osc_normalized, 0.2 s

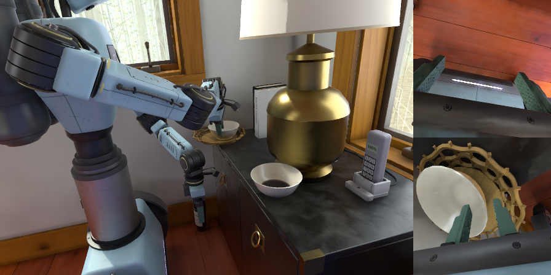R 450 199 601, 18 32 -93, -42 -83 -37, 34. L 293 19 362, 0 0 -100, 0 -100 0, 110. Camera 197 -754 955, 18 91 -36, 97 -23 -8

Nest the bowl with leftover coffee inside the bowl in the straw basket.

[-0.022, -0.083, 0.115, -0.001, -0.001, -0.014, 0.27, 0.000, 0.000, 0.000, 0.000, 0.000, 0.000, -1.00]
